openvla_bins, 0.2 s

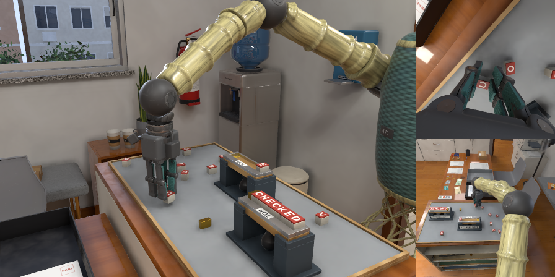R -113 124 907, 1 95 31, 56 -26 78, 25. Camera 445, -1 -95 -31

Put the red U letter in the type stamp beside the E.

152 109 125 128 141 132 0
